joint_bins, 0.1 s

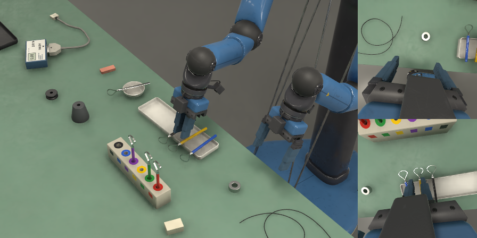R joints -27 29 87 -6 -100 18, 599 27 75, 29 3 -96, 13 -99 1, 20. L joints 6 0 132 3 -109 -5, 464 248 97, 39 0 -92, 0 -100 0, 94. Torso joints 635. Camera 1256 1006 1227, -40 -61 -68, -83 55 0

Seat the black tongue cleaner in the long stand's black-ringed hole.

133 130 123 133 117 123 53 128 128 128 128 128 128 255 128
